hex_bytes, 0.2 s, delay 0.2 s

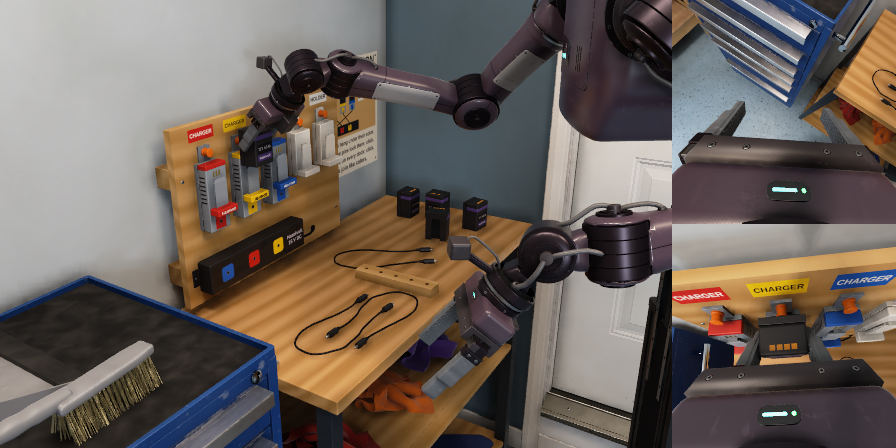R -180 363 1379, -55 74 39, 58 0 82, 56. L 111 497 748, -64 76 7, 9 -1 100, 110. Base. Camera 719, -1 37 93, 100 3 0

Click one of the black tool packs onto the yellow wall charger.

73D7FF8D98008008009567FC7FE7FC800800800000800800800
